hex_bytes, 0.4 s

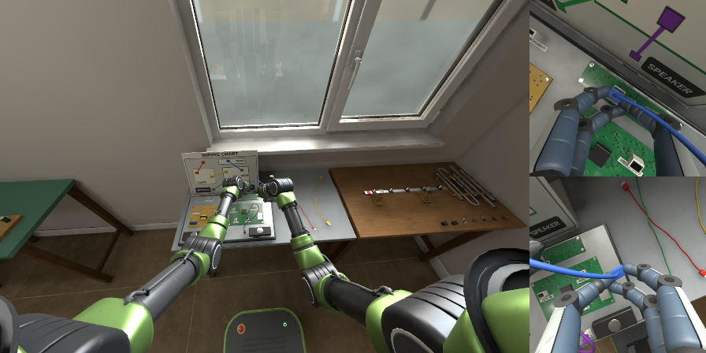R 25 759 527, 13 93 34, 97 -5 -24, 0, tips 0 -12 144, 12 15 146, -12 -7 140. L -149 846 613, -28 93 26, 83 9 56, 0, tips 0 9 142, 12 -18 148, -12 6 141. Base. Camera 1668, 0 74 67, 100 0 0

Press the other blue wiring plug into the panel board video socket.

800800800800800800FFF80080080080080080080080080082982C81F800800800FFF800800800800800800800800800800800800
